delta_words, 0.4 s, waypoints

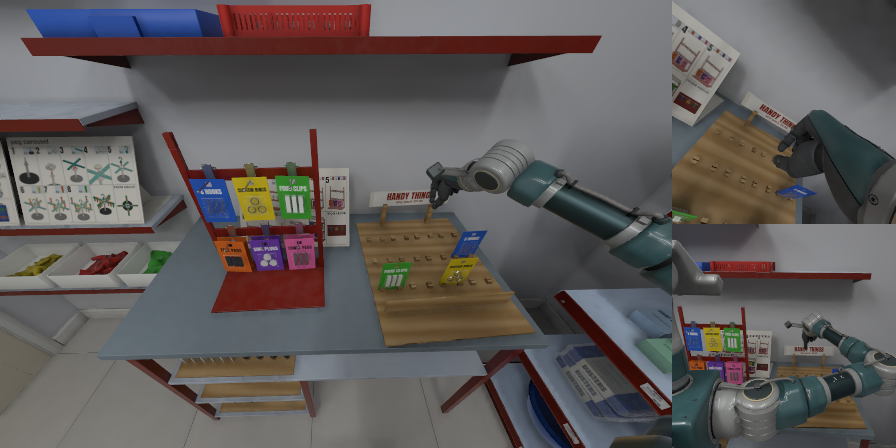R 266 334 514, -3 97 22, 0 -22 97, 0, tips 15 37 125, 16 58 126, 7 43 74, -10 40 66, -21 39 59. Base. Camera 626, 0 62 78, 100 0 0

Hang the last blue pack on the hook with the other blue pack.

R right 148 down 61 away 38 tipright 1t500500500i500500500m500500500l501499499 B500500500
